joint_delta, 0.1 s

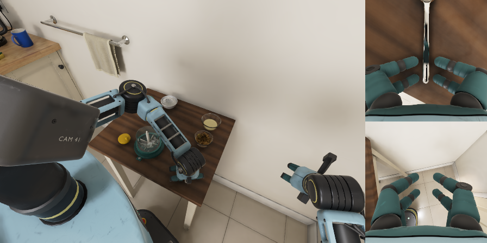R joints 38 71 -26 119 63 -78 123, 530 -333 171, 59 3 -81, 5 -100 0, 25, tips 19 -21 131, 19 21 131, -19 21 131, -19 -21 131. L joints 83 8 -103 105 -108 90 59, 358 -14 -1, 16 18 -97, 75 -66 0, 24, tips 19 21 109, 19 -20 109, -19 -20 109, -19 21 109. Torso joints 629. Base. Camera 111 -189 679, 51 42 -75, 67 -74 3

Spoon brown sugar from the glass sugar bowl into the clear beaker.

R500500500500500500500501t500500501i500500500m500500500r500500500 L496512508504506488491499t500500500i500499500m500500500r500500500 B500500500
